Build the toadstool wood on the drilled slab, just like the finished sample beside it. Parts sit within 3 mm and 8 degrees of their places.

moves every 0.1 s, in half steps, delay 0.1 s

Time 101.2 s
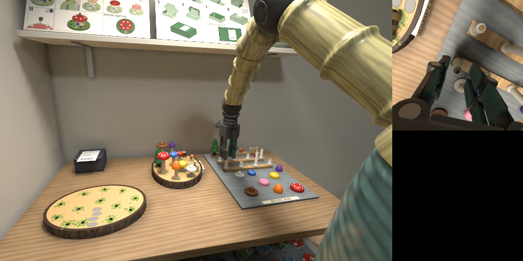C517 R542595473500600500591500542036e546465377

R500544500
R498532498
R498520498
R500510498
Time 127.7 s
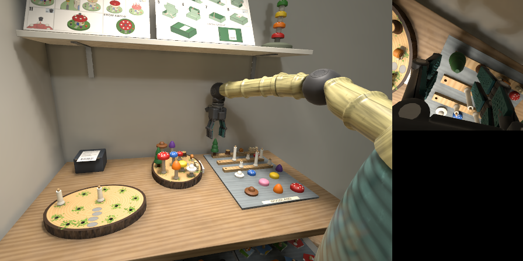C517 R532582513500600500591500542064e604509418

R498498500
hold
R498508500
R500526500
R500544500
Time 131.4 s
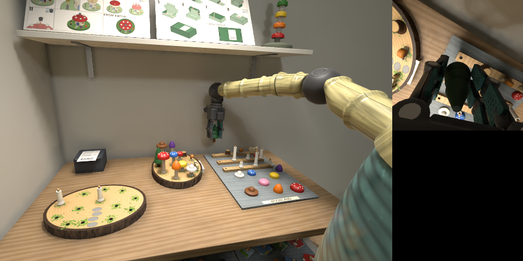C517 R528577510500600500591500542042e603504416

R433446446
R426466438
R422482434
R420494434e472484491
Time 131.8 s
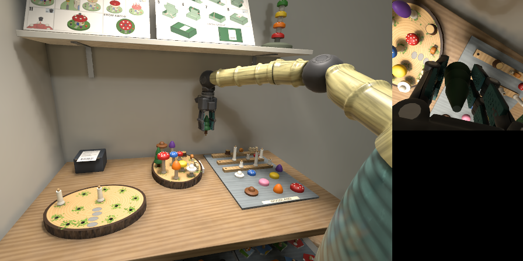C517 R513566497500600500591500542042e597496413

R420500434e470490493
R420502434e466488491
R420500432e462486489
R418500432e456488489
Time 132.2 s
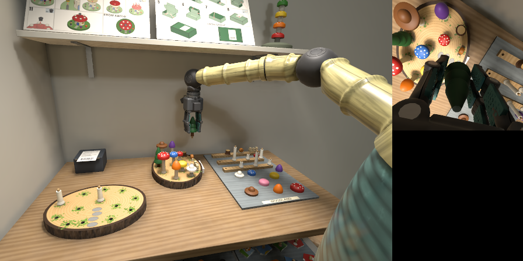C517 R495566483500600500591500542042e590493411

R418502432e454490487
R420502434e452492487
R420502432e450494487
R420502434e448494485
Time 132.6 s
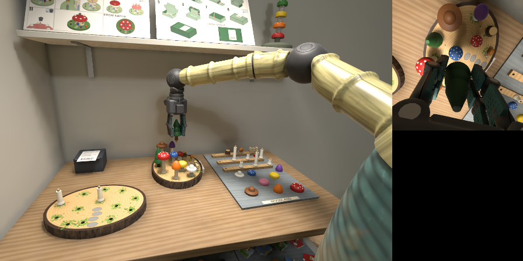C517 R478567468501600500591499542042e579491408

R418502432e444496483
R420502434e442498481
R420502434e443498479
R420500432e441500476
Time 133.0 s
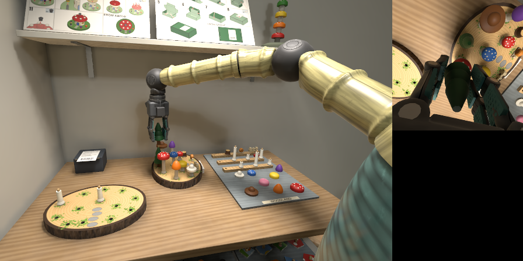C517 R460568453501600500591499542042e566490404

R420502432e439502474
R420504434e437506474
R420504434e437506472
R420508434e435510470
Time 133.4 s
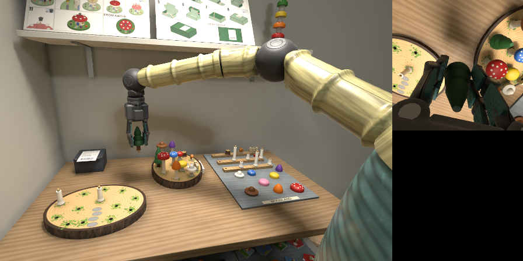C517 R442568439501600500591499542042e551491398

R424520434e435516470
R428536440e439524472
R437556448e445534479
R449574459e452542485
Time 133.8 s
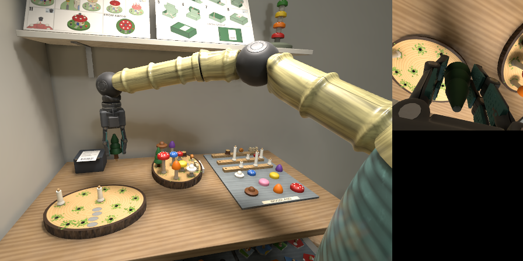C517 R425574425501600500591499542042e537497392

R469580473e468542495
R484576486e482538502
R494558494e492530504
R498542496
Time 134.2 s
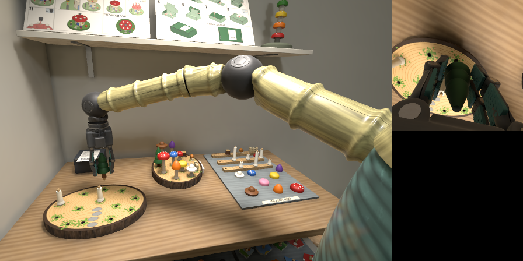C517 R419591420501600500591500542042e532505391

R500520500
hold
hold
hold
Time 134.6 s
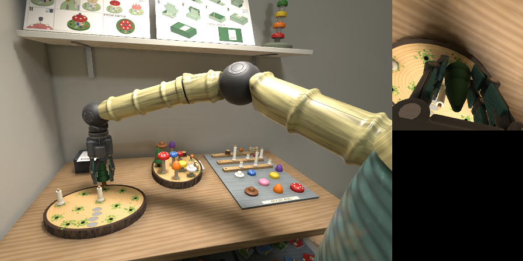C517 R419595420500600500591500542042e532507391

R500504500
R500508500
R500512500
R500514498
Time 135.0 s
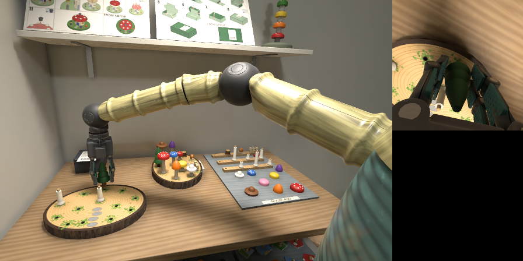C517 R419597420500600500591500542042e531508391

R500518498
R500522500
R500514500
R500504500
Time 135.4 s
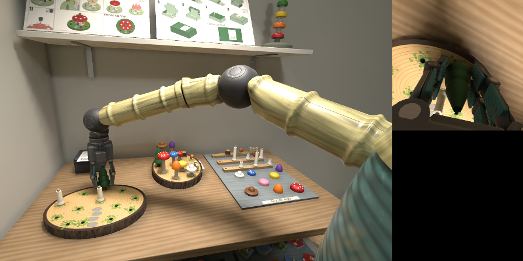C517 R419600420500600500591500542042e531509392

hold
hold
R500504500500500500515
hold
hold
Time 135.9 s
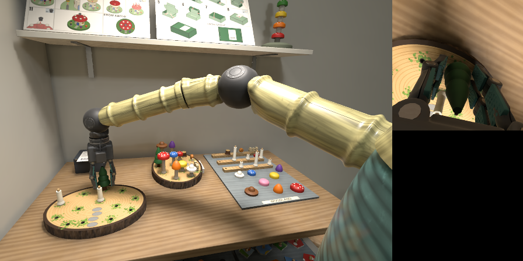C517 R419601420500600500591500542054e531509392

hold
R500488500
R500468500
R500446500e508476498
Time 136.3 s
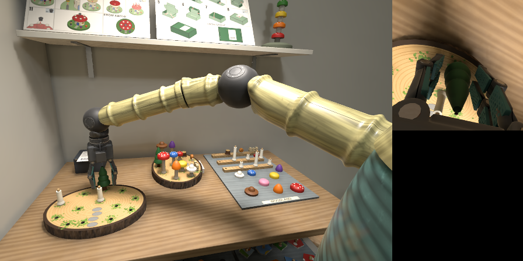C517 R419598420500600500591500542057e531508391

R500426498e510468496
R502414500e512458492
R508402504e516452492
R524404509e528450499
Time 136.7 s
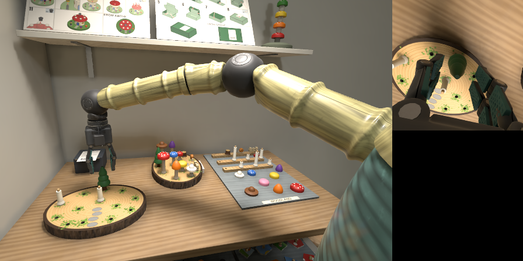C517 R420580420500600500591500542057e534499390

R546414519e548446507
R567438528e566452520
R585464536e581460530
R593490538e587470534
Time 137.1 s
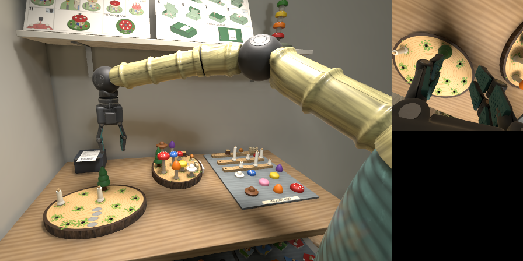C517 R433566425500600500591500542057e548488394

R595506538e587478534
R595516538e585486532
R595518538e585492530
R595518538e585496528
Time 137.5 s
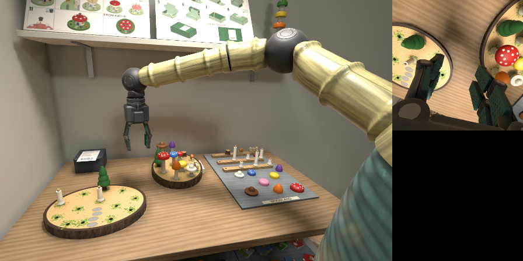C517 R454568434500600500591500542057e567484401

R595518538e583496524
R595520538e582496520
R593520538e580500518
R593520538e580502516
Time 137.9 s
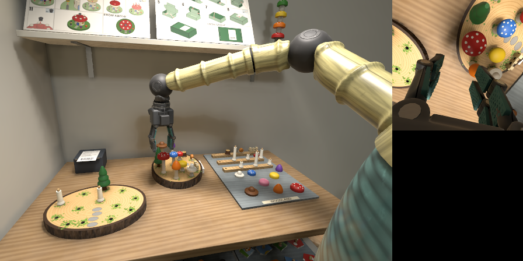C517 R475573443500600500591500542057e586484406

R595520538e580504512
R595518538e578506510
R595518538e578506508
R593518538e576506506
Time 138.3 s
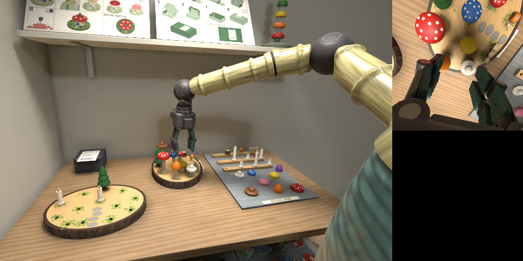C517 R496577451500600500591500542057e603485409

R593520538e578510504
R595520538e578512502
R595520538e574514500
R593520538e570514498
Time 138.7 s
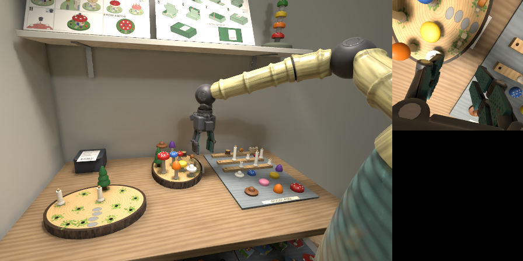C517 R517582460500600500591500542057e620487410

R593520536e570516498
R593518538e570516496
R595520538e566518494
R595520538e564518492
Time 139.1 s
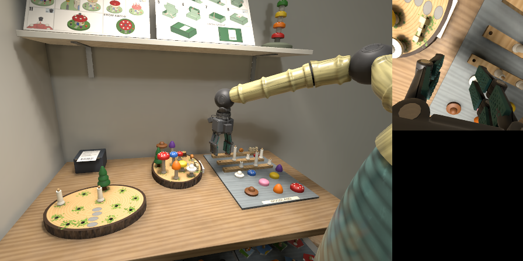C517 R538586469500600500591500542057e636491409

R593520538e560520492
R587522536e556520491
R577524530e548520491
R555524521e534518495
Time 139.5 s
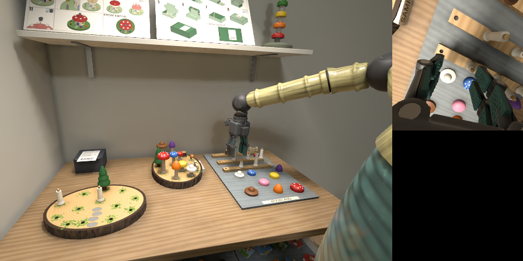C517 R558591477500600500591501542057e648496407

R530528511
R510524504
hold
hold
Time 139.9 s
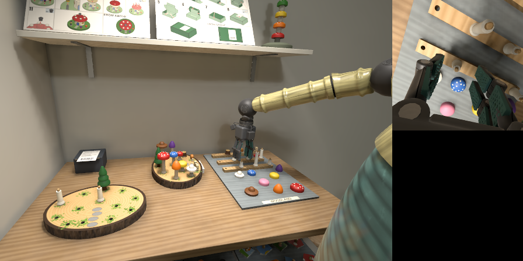C517 R562596478500600499591500542057e650498407

hold
hold
R498510498
R498522496
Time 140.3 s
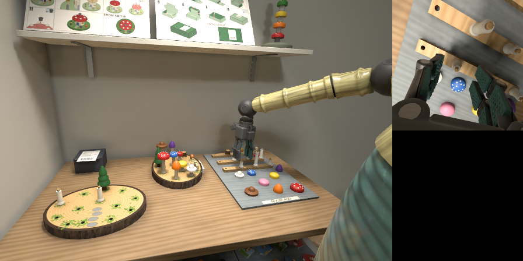C517 R562597478500600500591500542057e650499407

R498528498
R498528500
R500522498
R500516498
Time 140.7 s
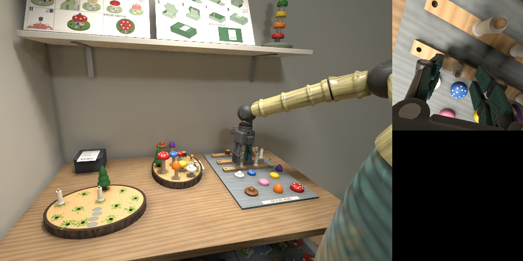C517 R561603478500600500591500542057e649500408

hold
hold
hold
R500500498500500500460
